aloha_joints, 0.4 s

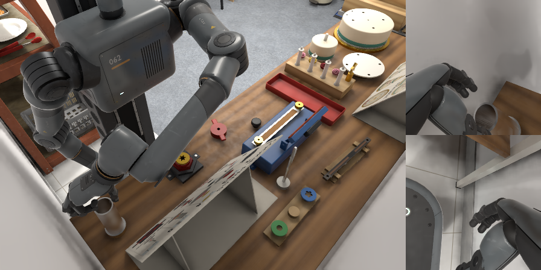R joints -27 15 -45 61 -32 -47 98, 95 -216 371, -47 5 -88, 69 -61 -40, 66, tips 16 5 124, 27 88 125, 6 88 125, -13 40 67. L joints 99 5 -83 66 -53 53 132, 335 -312 968, 0 0 -100, 45 89 0, 67, tips 17 -5 124, 27 -89 125, 6 -89 125, -13 -40 67. Torso joints 600. Base. Camera 764 -356 1621, -47 44 -77, 70 71 -2
[1.731, 0.080, -1.456, 1.157, -0.933, 0.926, 2.302, 0.70, 0.017, -0.005, 0.124, 0.027, -0.089, 0.125, 0.006, -0.089, 0.125, -0.013, -0.040, 0.067, -0.466, 0.266, -0.779, 1.069, -0.560, -0.819, 1.704, 0.69, 0.016, 0.005, 0.124, 0.027, 0.088, 0.125, 0.006, 0.088, 0.125, -0.013, 0.040, 0.067, 0.600, 0.000, 0.000, 0.000]

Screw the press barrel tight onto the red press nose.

[1.716, 0.093, -1.466, 1.174, -0.942, 0.912, 2.297, 0.65, 0.017, -0.007, 0.124, 0.027, -0.086, 0.125, 0.006, -0.086, 0.125, -0.013, -0.040, 0.067, -0.466, 0.266, -0.779, 1.069, -0.559, -0.819, 1.704, 0.69, 0.016, 0.005, 0.124, 0.028, 0.088, 0.125, 0.006, 0.088, 0.125, -0.013, 0.040, 0.067, 0.600, 0.000, 0.000, 0.000]
